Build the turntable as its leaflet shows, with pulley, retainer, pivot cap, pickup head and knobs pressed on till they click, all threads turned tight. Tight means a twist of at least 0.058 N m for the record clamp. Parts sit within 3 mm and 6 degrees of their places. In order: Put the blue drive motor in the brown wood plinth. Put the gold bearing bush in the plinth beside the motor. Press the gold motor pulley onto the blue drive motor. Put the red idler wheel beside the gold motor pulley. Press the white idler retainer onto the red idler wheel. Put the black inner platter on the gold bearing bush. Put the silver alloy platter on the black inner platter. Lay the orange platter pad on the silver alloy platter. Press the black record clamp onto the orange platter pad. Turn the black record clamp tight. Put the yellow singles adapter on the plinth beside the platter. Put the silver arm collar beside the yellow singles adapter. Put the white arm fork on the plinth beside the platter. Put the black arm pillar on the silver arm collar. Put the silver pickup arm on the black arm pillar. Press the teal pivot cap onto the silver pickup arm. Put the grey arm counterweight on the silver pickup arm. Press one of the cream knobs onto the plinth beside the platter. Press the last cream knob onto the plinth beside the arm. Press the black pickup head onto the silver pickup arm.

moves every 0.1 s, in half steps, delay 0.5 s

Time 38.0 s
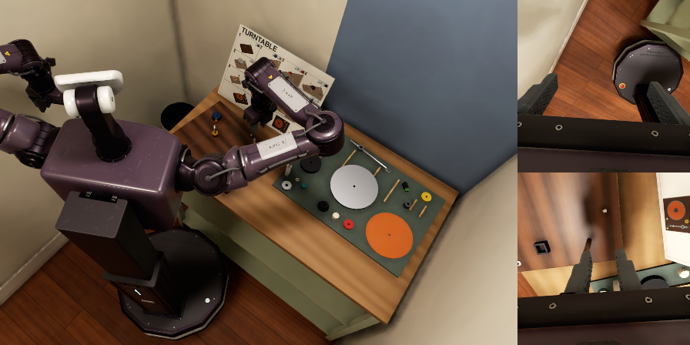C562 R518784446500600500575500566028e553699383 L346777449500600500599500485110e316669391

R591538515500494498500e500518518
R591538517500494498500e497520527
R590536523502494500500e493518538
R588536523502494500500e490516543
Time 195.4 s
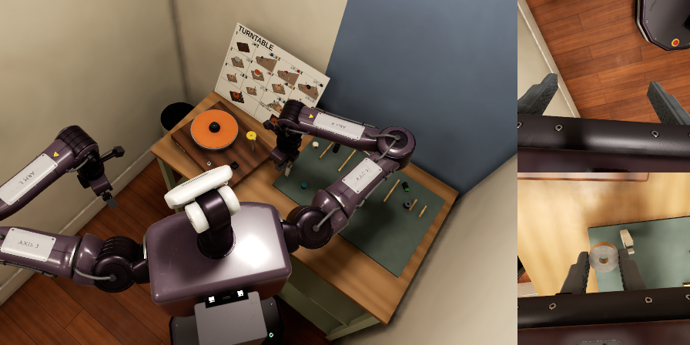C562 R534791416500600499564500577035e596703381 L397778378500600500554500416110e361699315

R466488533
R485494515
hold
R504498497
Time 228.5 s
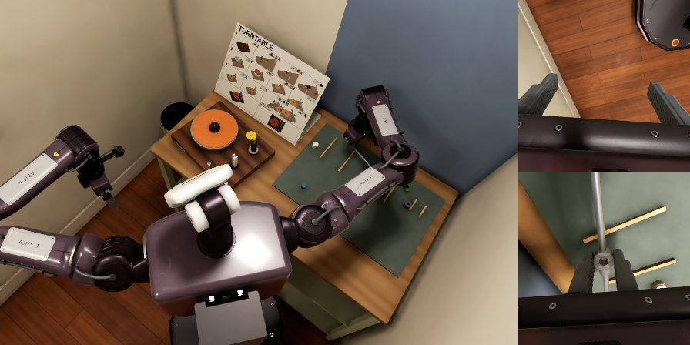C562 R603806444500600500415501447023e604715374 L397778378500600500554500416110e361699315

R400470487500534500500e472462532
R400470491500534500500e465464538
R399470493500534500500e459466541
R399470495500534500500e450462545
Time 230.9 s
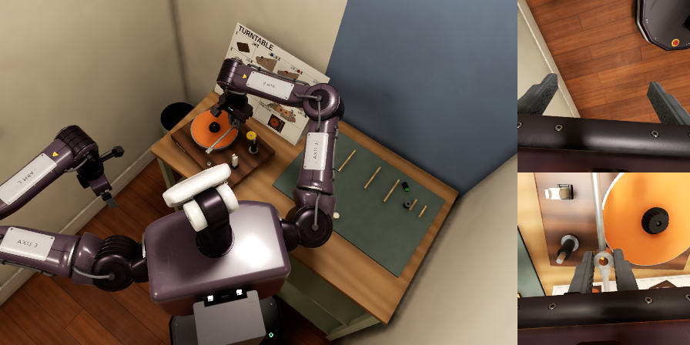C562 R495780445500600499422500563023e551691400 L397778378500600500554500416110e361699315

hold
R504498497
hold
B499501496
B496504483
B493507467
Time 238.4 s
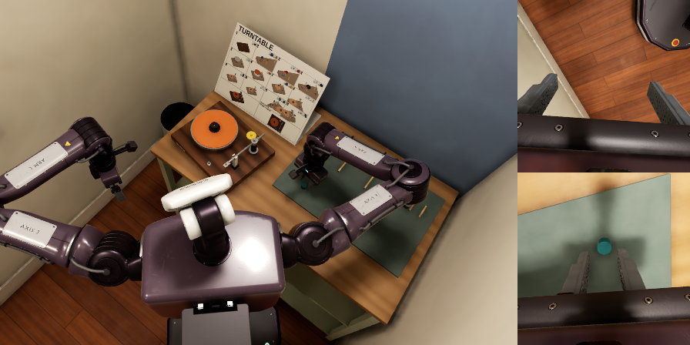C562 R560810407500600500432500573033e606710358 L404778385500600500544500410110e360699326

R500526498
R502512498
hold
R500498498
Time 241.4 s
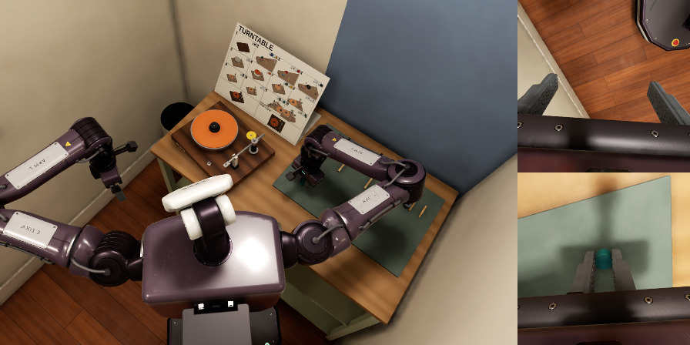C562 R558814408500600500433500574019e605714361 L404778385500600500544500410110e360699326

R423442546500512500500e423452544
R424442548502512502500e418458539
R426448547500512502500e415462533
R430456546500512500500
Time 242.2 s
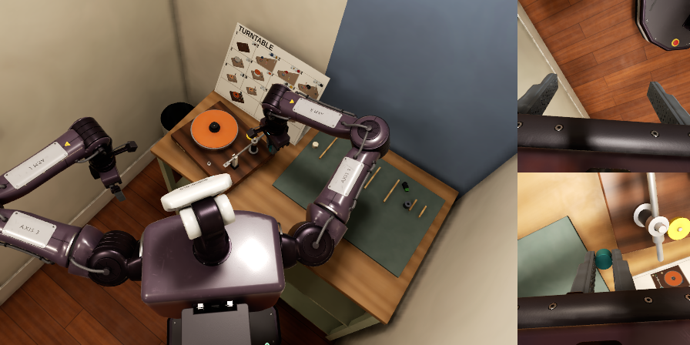C562 R525788429500600500447500585019e578696382 L404778385500600500544500410110e360699326

R504500499500500502500
hold
hold
hold
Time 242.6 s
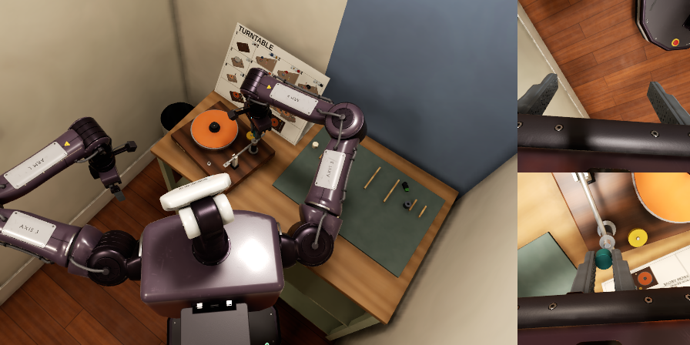C562 R512780437501600500453500588019e564692387 L403778385500600500544500410110e360699326

hold
R503498495
hold
R504500497
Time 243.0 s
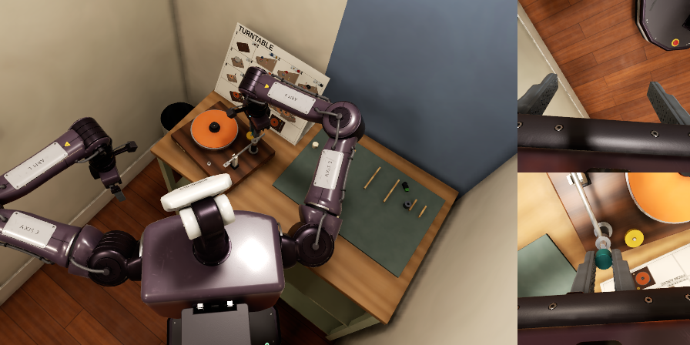C562 R512780438500600500454500589019e563691387 L404778385500600500544500410110e360699326

R506512499
R508528500
R508532500
R506528497
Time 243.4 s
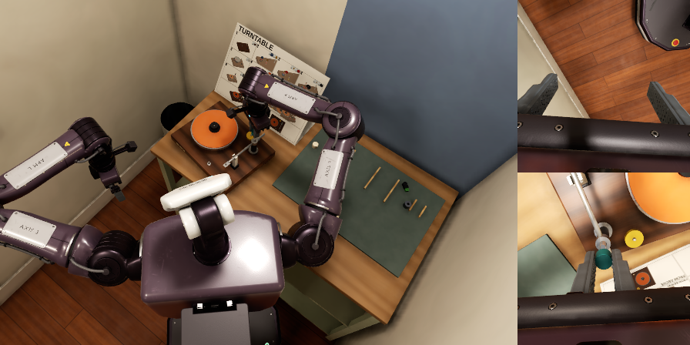C562 R512780438500600500453500588019e563691387 L403778385500600500544500410110e360699326

R504522497500500500500
R502516498
R502512498
R502510498
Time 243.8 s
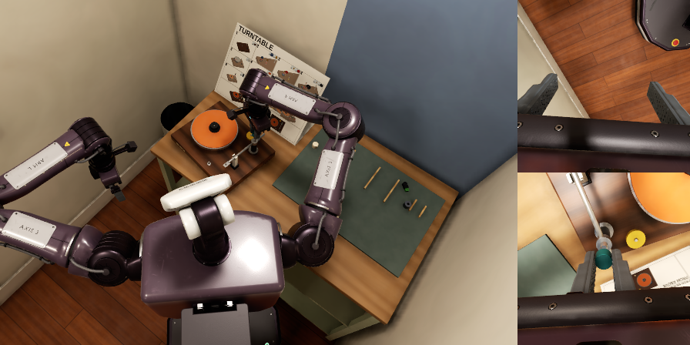C562 R512783438500600500453500589019e563693387 L403778385500600500544500410110e360699326

hold
R504502497
hold
hold
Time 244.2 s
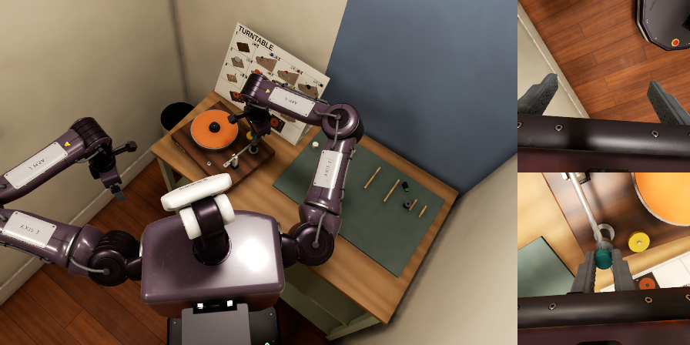C562 R513788438500600500453500589019e563695388 L404778385500600500544500410110e360699326

R504508497
R504516497
R504520497
R504522497
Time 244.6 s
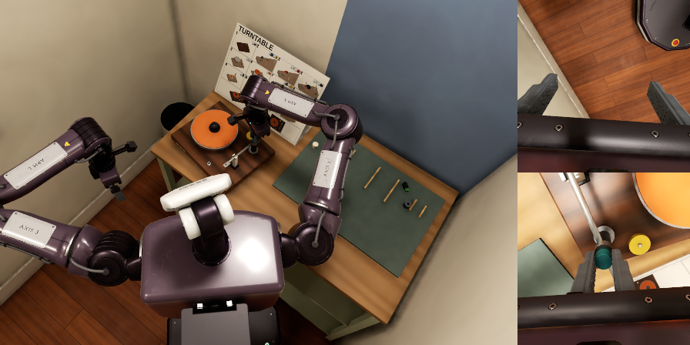C562 R512790438500600500453500588019e563696388 L403778385500600500544500410110e360699326

hold
R504522497
hold
hold
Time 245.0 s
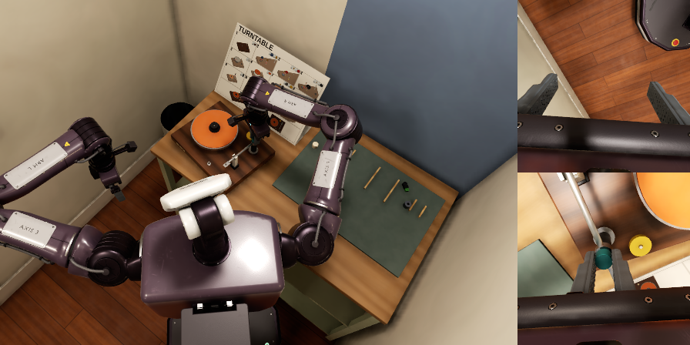C562 R512791438500600500454500589019e563697389 L403778385500600500544500410110e360699326

R506510497
R506498497498500500510
R506496497
hold
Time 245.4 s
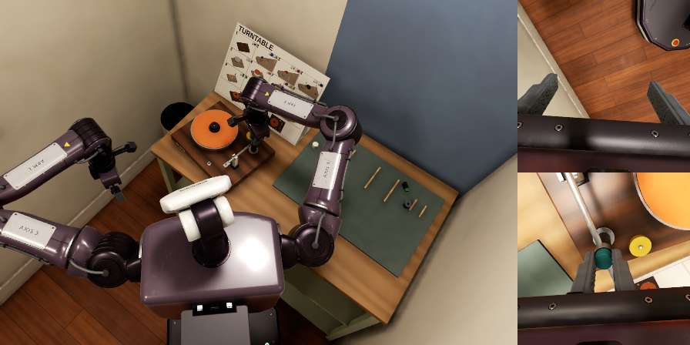C562 R512792438500600500454500589019e563697389 L403778384500600500544500410110e360698327

hold
hold
hold
R502494498500500500510
R506470499502500498500
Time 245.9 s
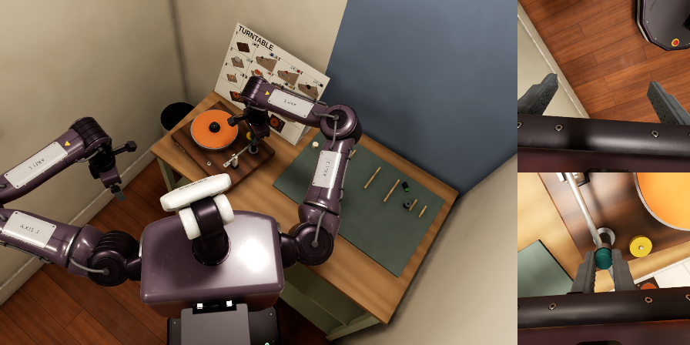C562 R512792438500600499453501588019e563697389 L403778385500600500544500410110e360699326

R518448498501504496500e502470489
R556458493504510491500e521472484
R594484490507516486500e541486480
R612506488507520482500e547500481
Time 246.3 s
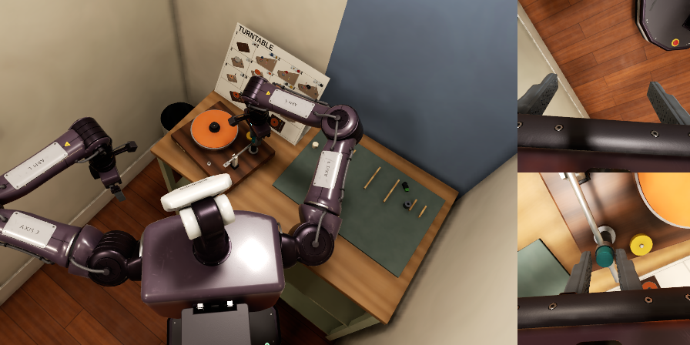C562 R513791438500600499454500589029e564697389 L404778385500600500544500410110e360699326

R614518488507522482500e542506484
R611522486507522482500e539504482
R611520482506520480500
R610520476504520481500
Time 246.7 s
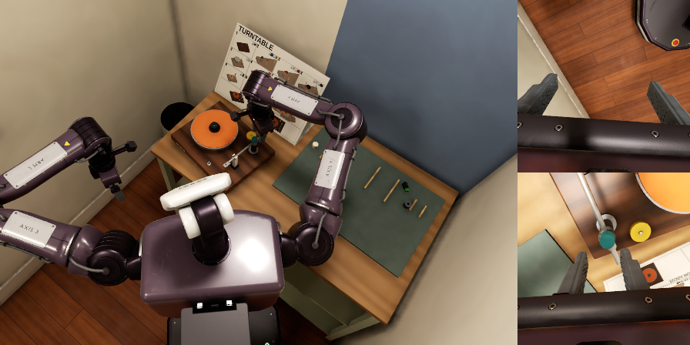C562 R518784438504600501457500590039e566692386 L403778385500600500544500410110e360698326

R609520472504520481500
R608520471502520481500
R608520471502520481500e527508482
R608520471502520479500e523506483
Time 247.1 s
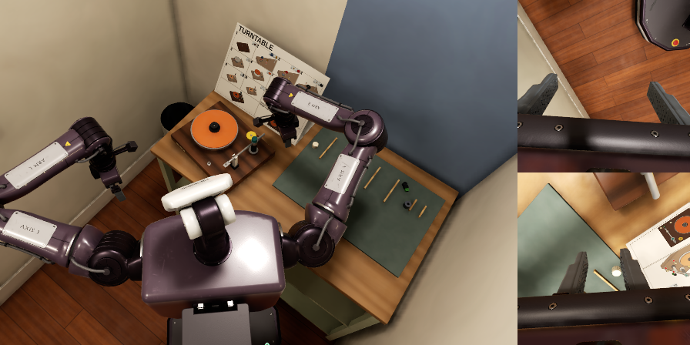C562 R543787435517598505472500596039e577692381 L404778385500600500544500410110e360699326

R606518469502518479500e524512485
R605518463500518482500e525514483
R604518459500520482500
R604518457498520482500
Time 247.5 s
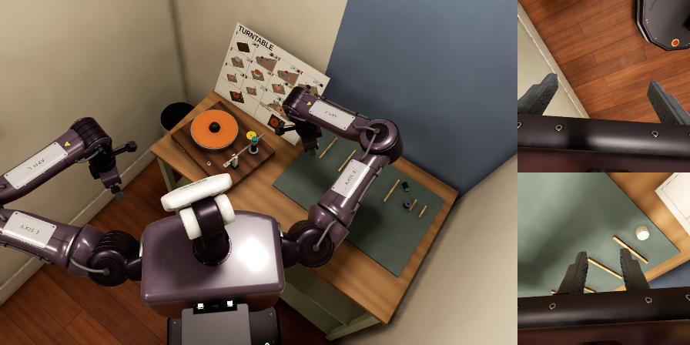C562 R566791430532595504487500599039e587695376 L404778385500600500544500410110e360699326

R603518455498518482500
R601518456498518482500
R599516454498518482500
R598516450497518482500
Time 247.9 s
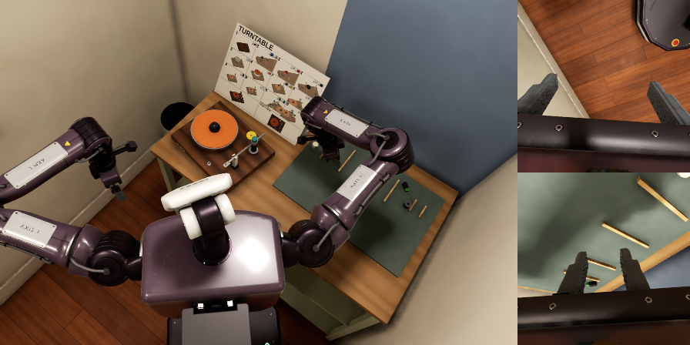C562 R590796423545589499501500600039e593697371 L404778385500600500544500410110e360698326

R598516448497518482500
R597516446497518482500
R595514445495518483500
R591514445495516483500
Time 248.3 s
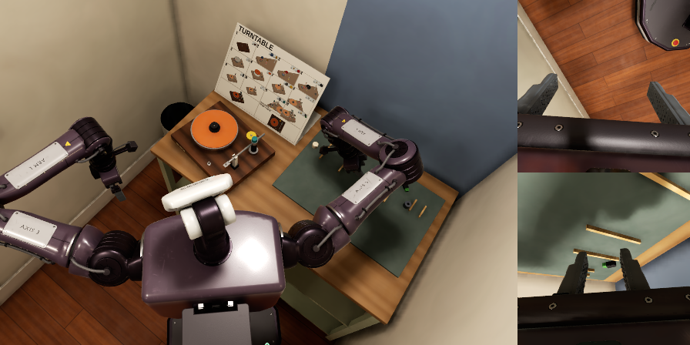C562 R615801413557581489518500598039e600703365 L404778385500600500544500410110e360699326

R584512451495514485500e512538489
R566508461496512489500e510536490
R545506471496510493500e504526497
R522502486
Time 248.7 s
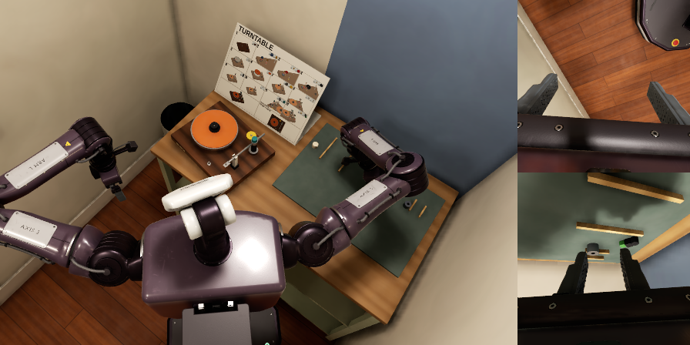C562 R634804403564574480530500596039e604708361 L404778385500600500544500410110e360699326

hold
hold
hold
hold
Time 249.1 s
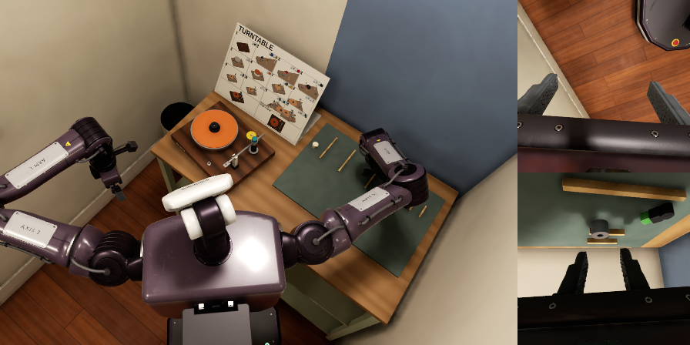C562 R653807392569566469540501591039e607715358 L404778385500600500544500410110e360699326

hold
R499520496502500498500
R499540496502498498500e493526514 Le500498502
R500544498e492532512
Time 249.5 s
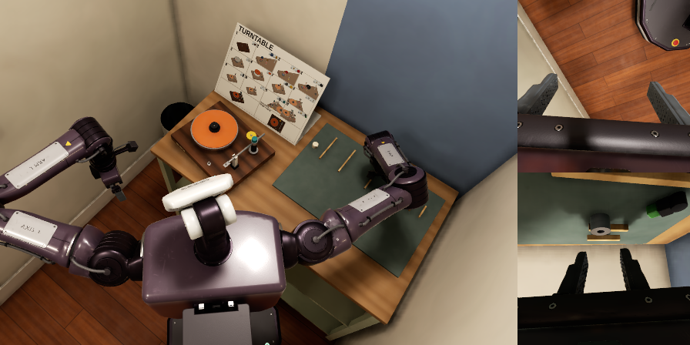C562 R655808391569564467542501591039e607716358 L404778385500600500544500410110e360698326

R500538498e492532510
R498522498e494516509
Re495502507
hold
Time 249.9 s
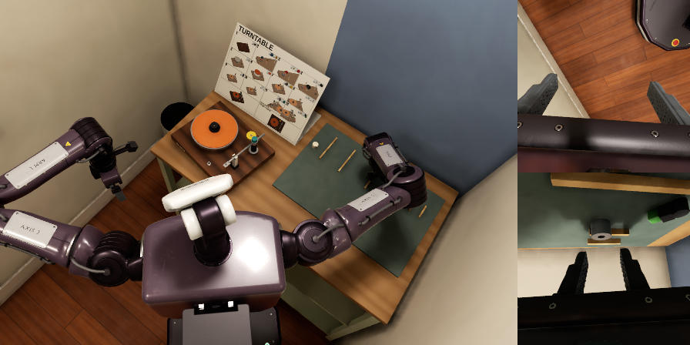C562 R655811391570564468542500591039e607717358 L404778385500600500544500410110e360698326

R499496496500500500473
hold
hold
hold
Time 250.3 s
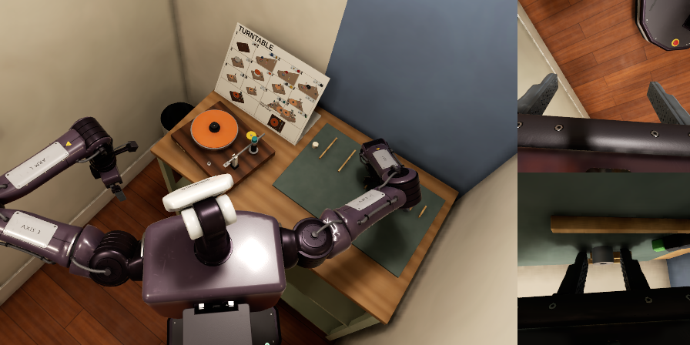C562 R656818391570564468541500591039e606723360 L404778385500600500544500410110e360699326

hold
hold
hold
hold
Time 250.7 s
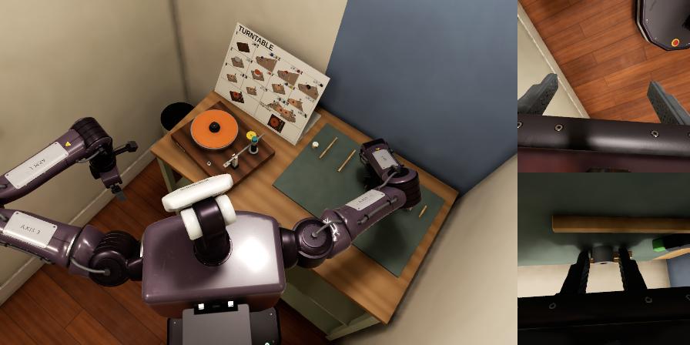C562 R656818390570564468541500591028e606722360 L404778385500600500544500410110e360698326

hold
hold
R498496498
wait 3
R498468498503500506500
R492444500507500515500
R465454507511494522500
R438476516511486526500
R423490523510484529500
R420498526510484529500
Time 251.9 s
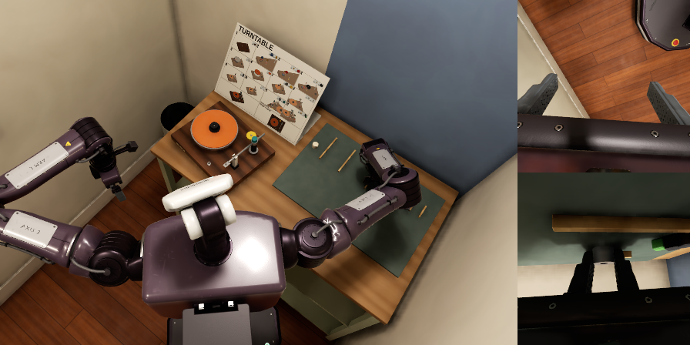C562 R655818391570564468541500591024e606722360 L404778385500600500544500410110e360698326

R420500526510482531500
R421498524508482531500
R421498524506482531500
R420498526506482531500
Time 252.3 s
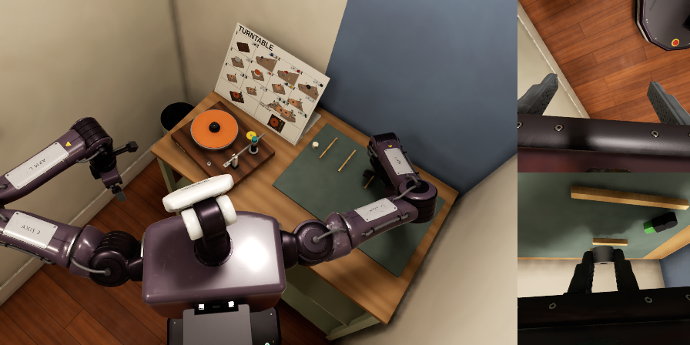C562 R648809393561576477536499593024e612718348 L404778384500600500544500410110e360698326

R420498526506484531500
R419500524504484532500
R419500524502482532500
R421498524502482532500
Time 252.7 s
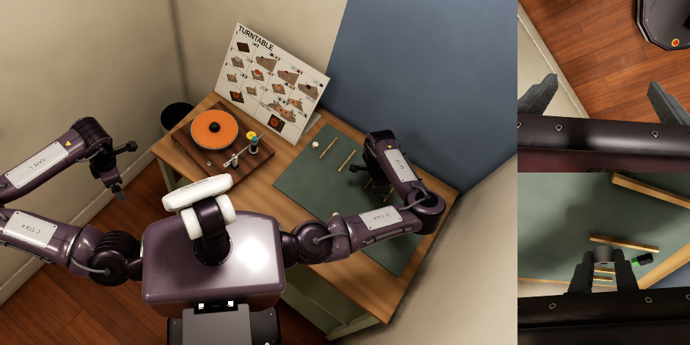C562 R631809399544589489524500597024e615718341 L404778385500600500544500410110e360698326

R421498524502484532500
R419498524500484533500e489488525
R420498526498482533500
R420498526498482533500
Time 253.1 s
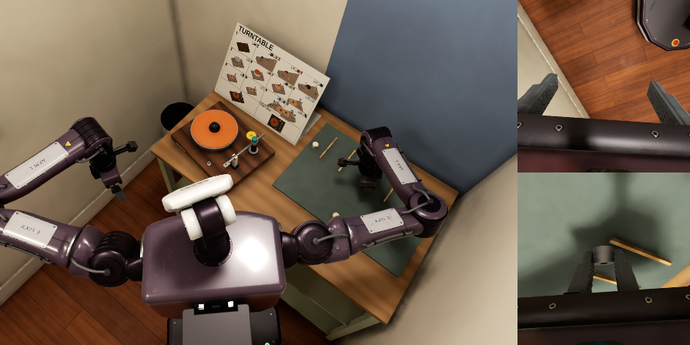C562 R613809405522597498511500599024e615718340 L404778385500600500544500410110e360698326

R419500524498484531500
R419496524496484531500
R421498524494482532500
R419498524494482532500
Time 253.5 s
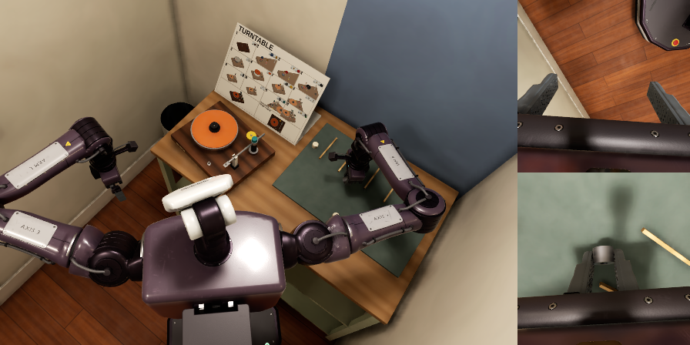C562 R596810411498600500498500600024e614717343 L404778385500600500544500410110e360698326

R419498524494484532500
R421498524494484530500e459504559
R431500520493484528500e457502559
R442504516492488524500e457510553
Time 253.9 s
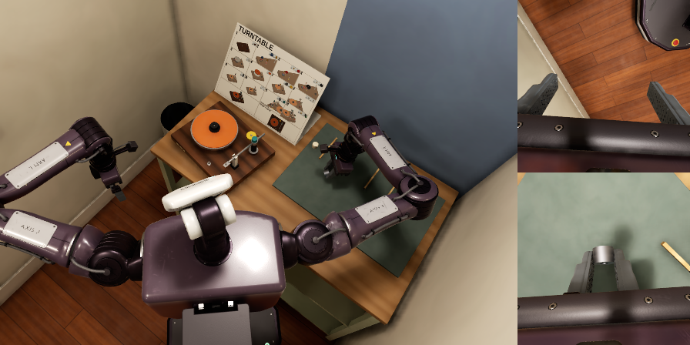C562 R578810417474597496485500599024e610716352 L404778385500600500544500410110e360698326

R465522509494494520500
R486536503495498515500
R500536498498500511500
R501526496499500504500
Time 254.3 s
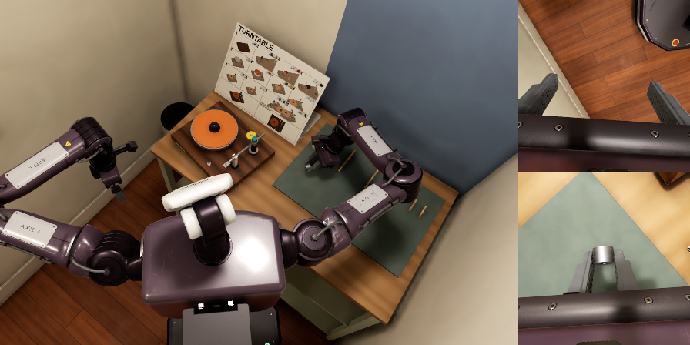C562 R561810423454587486472500596024e603717364 L404778385500600500544500410110e360698326

R499512496
R500502498500500500500
R500498498
hold
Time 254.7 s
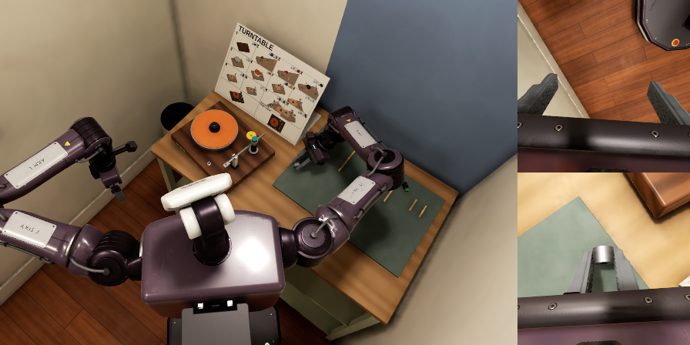C562 R552814426442578478466500594024e596721372 L404778385500600500544500410110e360698326

R500498498500500500510
R500498498500500500508
hold
hold
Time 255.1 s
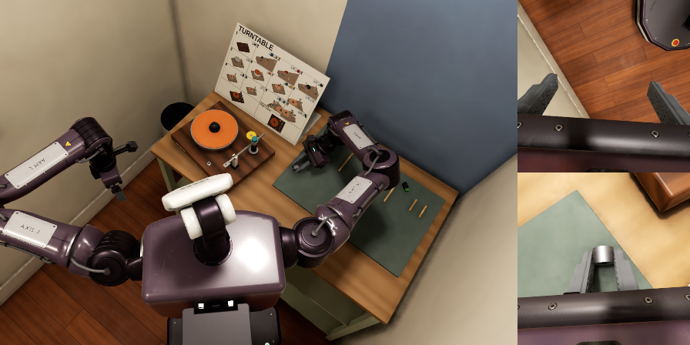C562 R552818426440577478466500594024e595723373 L404778385500600500544500410110e360698326

hold
hold
R502498498502500498500
R500498498505500485500
R497498496511500473500
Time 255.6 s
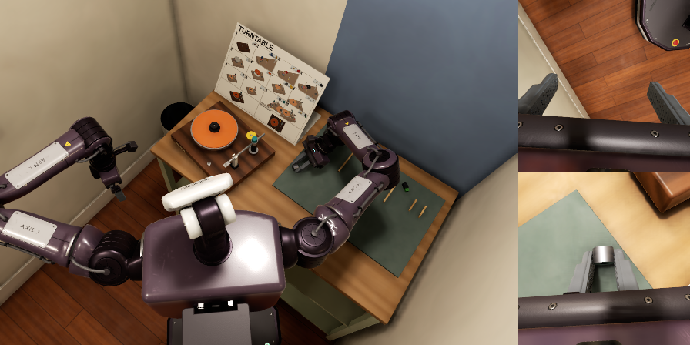C562 R552818426440577478465500594024e595723373 L404778385500600500544500410110e360698326

R497500496514500467500
R499500496513500465500
R500500498511500465500
R500500500512500467500
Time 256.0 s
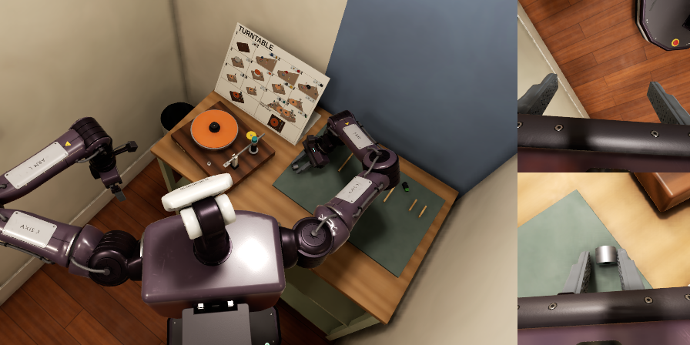C562 R552818426440577478465500594032e595723373 L404778385500600500544500410110e360698326

R500502498514500467500
R500502498513500465500
R500502498511500465500
R500500498512500469500
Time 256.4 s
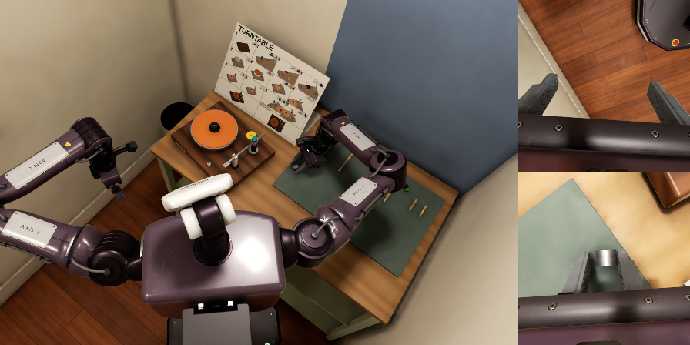C562 R552818425460591486465500594032e598719370 L404778385500600500544500410110e360698326

R500500498508500480500
hold
hold
R502498498500500500480
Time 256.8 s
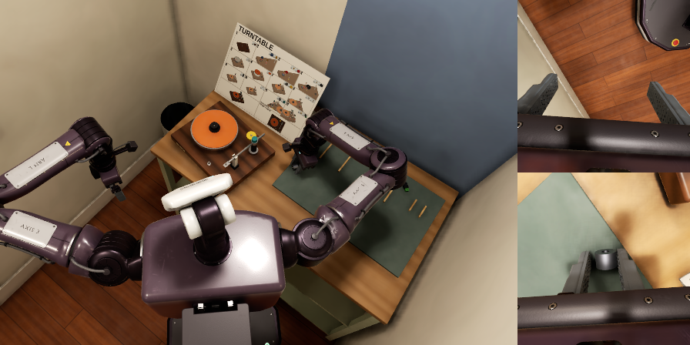C562 R552819426485599495466500594032e597717372 L404778385500600500544500410110e360698326

R502498498
hold
hold
hold
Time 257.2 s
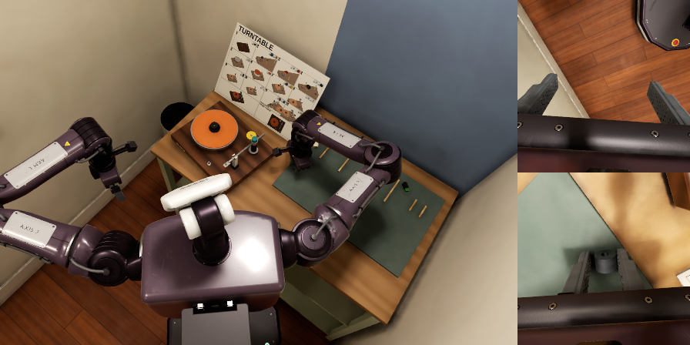C562 R552819426501600500466500594032e594716375 L404778385500600500544500410110e360698326

hold
hold
hold
hold
hold
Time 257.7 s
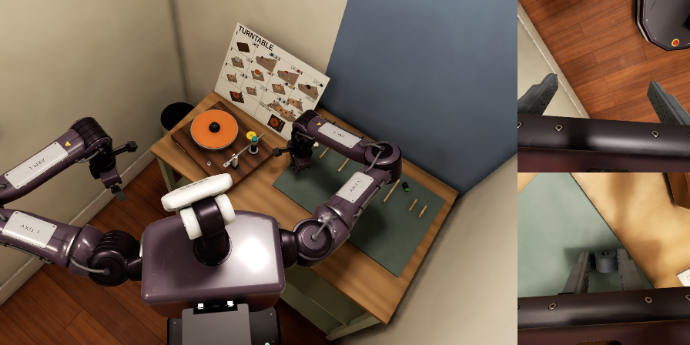C562 R552819426501600500466500594032e594716375 L404778385500600500544500410110e360698326

hold
hold
R502500498
R504502497
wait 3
R496472501500498500500e496484503
R489440506500494500500e494472503
R467422519500486500500e477464517
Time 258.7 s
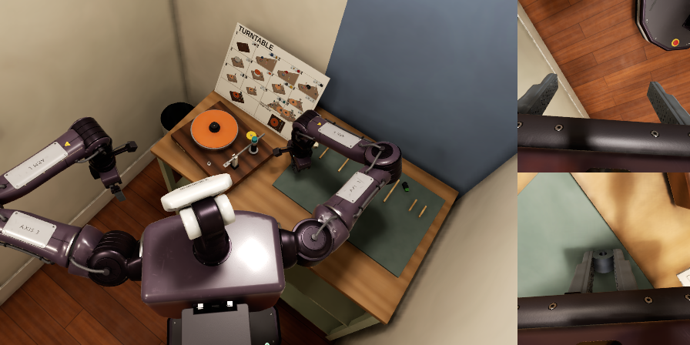C562 R552819426500600501466500594022e594716374 L404778385500600500544500410110e360698326

R444418527500480500500
R434416535500478500500
R430420536500476500500e434450537
R430424538500474500500e427446535
R430428540500474500500e422448530
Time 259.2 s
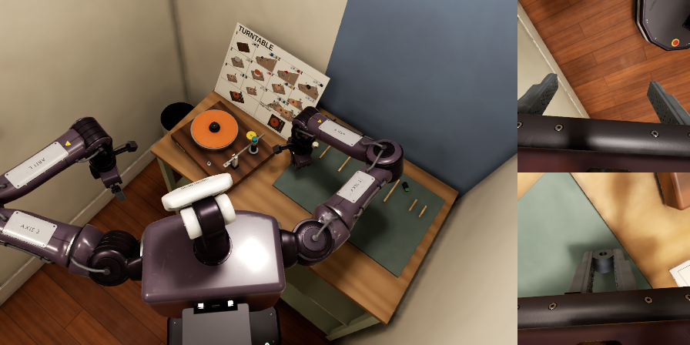C562 R551813427500600501464499593022e594713374 L404778385500600500544500410110e360698326

R426440539500474500500e412456530
R430456538500474500500e414472527
R456494525502482500500e443496519
R483526507
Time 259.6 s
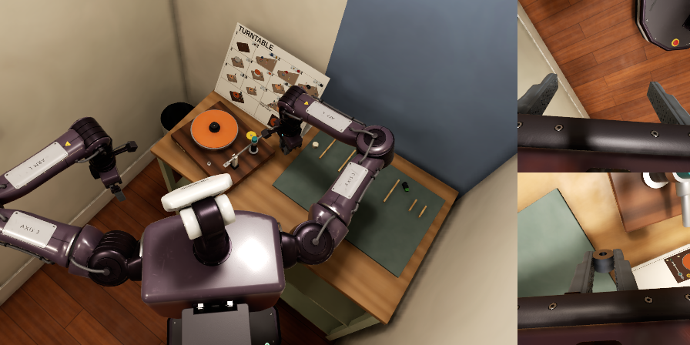C562 R538796434500600500449500586022e584704381 L404778385500600500544500410110e360698326

R500526498500498502500
hold
hold
R502498498
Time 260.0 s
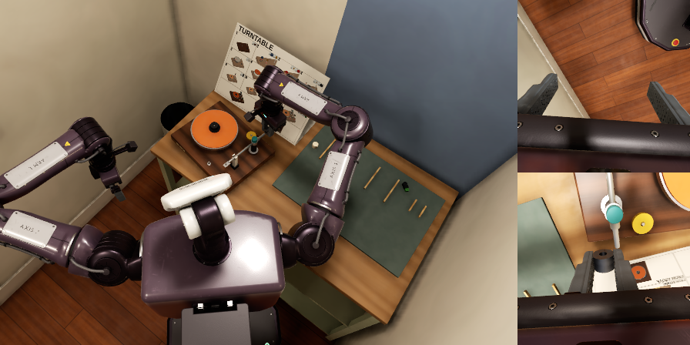C562 R522783443500600500433500574022e567694387 L404778385500600500544500410110e360698326

hold
hold
hold
hold
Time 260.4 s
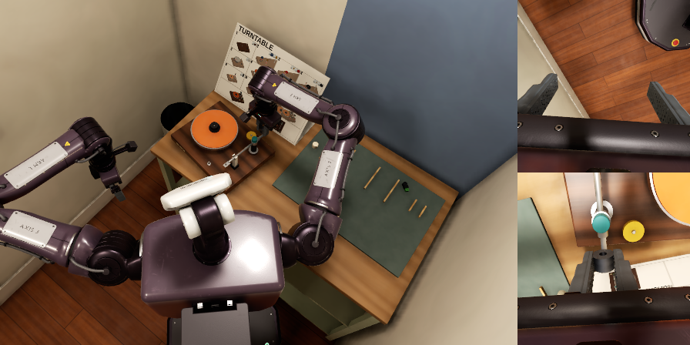C562 R519787445500600500430500571022e564696388 L404778385500600500544500410110e360698326

hold
R522508516
R539520533
R529532525
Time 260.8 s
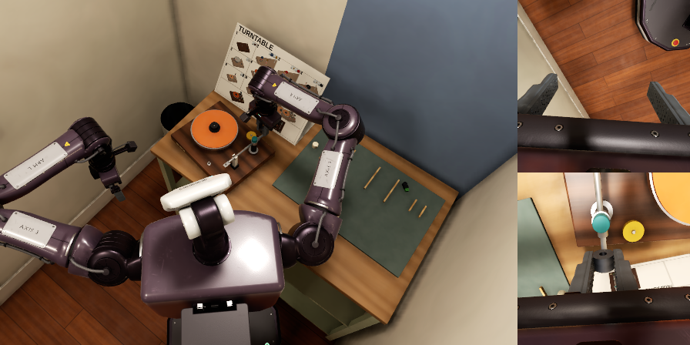C562 R519787445500600500430500571022e564696388 L403778385500600500544500410110e360699326

R512538508
R502528500
R501516494
R496506493
R494502491
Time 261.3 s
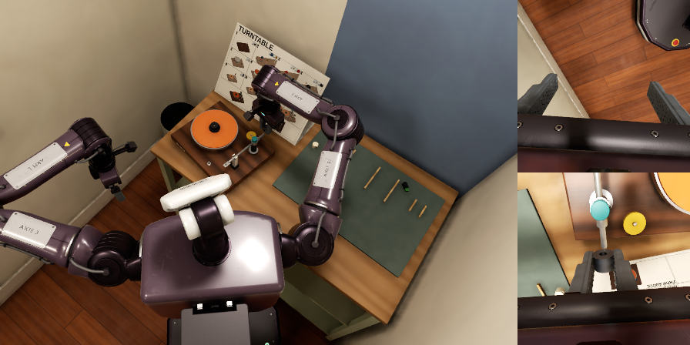C562 R523789448500600500430500571022e564697389 L403778384500600500544500410110e360699326

R492500489
R493498487
R496498491
hold
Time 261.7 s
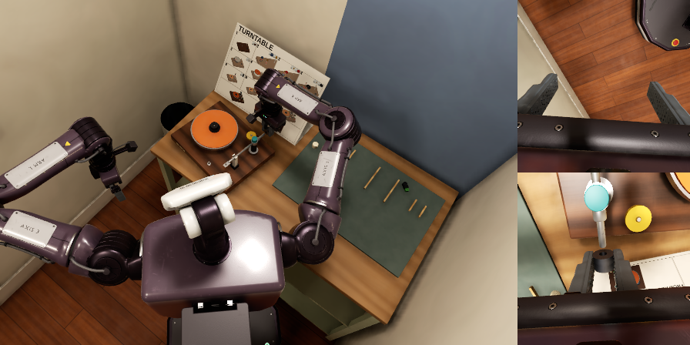C562 R524795450500600500430500571022e563701390 L404778385500600500544500410110e360699326

hold
hold
R491498485
R481498475
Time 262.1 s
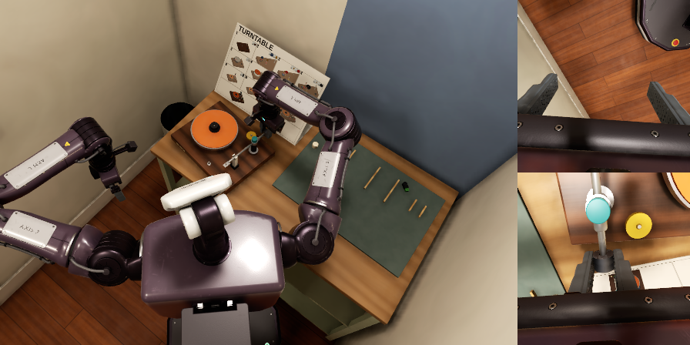C562 R523796448500600500430500571022e564701390 L404778385500600500544500410110e360699326

R479498476
R486498482
R494498489
hold
